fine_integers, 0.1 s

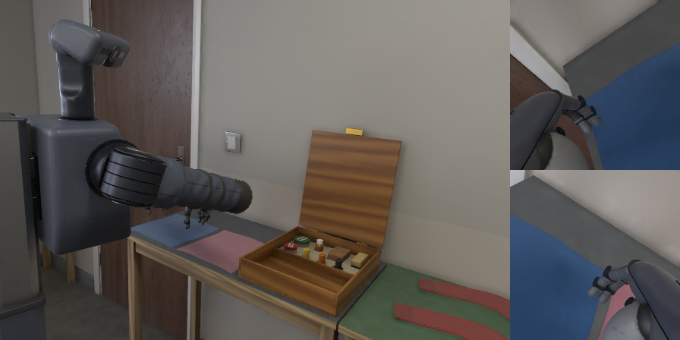R 518 188 56, -2 14 -99, 99 15 0, 54, tips 15 12 124, 24 81 125, 6 82 125, -10 40 66, -22 39 60. L 481 397 59, 2 -14 -99, -99 -14 0, 57, tips 15 -11 124, 23 -84 125, 6 -82 125, -10 -40 66, -21 -39 59. Base. Camera -266 -884 564, 69 69 -22, 71 -70 6
51768,18800,5624,-19775,-22986,-1376,5410,1475,1224,12448,2411,8104,12529,640,8165,12500,-981,4006,6585,-2154,3867,5966,48113,39667,5852,23032,-19927,1637,5719,1502,-1099,12420,2336,-8411,12536,628,-8226,12528,-989,-4019,6597,-2144,-3911,5947,0,0,0

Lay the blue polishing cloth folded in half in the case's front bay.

51788,18687,3884,-19782,-22981,-1389,5443,1485,1240,12446,2406,8064,12531,634,8103,12503,-983,4010,6558,-2107,3872,5904,48582,39799,3985,23061,-19932,1642,5548,1502,-1154,12415,2387,-8337,12535,629,-8183,12530,-1039,-4019,6632,-2096,-3912,5982,-1,0,-6
